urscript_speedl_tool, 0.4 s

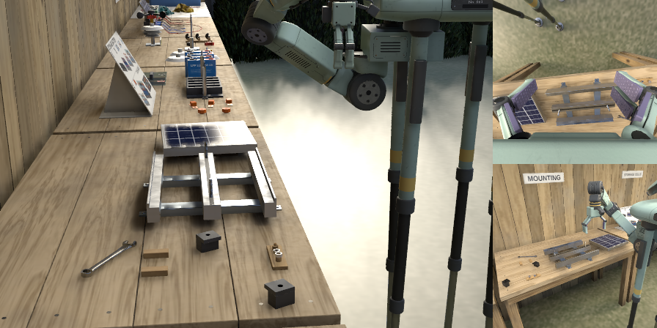R 223 276 1644, 0 100 0, -4 0 -100, 120. Base. Camera 599, 0 31 95, 100 1 0

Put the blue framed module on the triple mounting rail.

speedl(in_tool([0.000, 0.000, 0.000, 0.00, 0.00, 0.00]), a=5)
rq_move(0)
set_base([0.134, -0.150, 0.177])
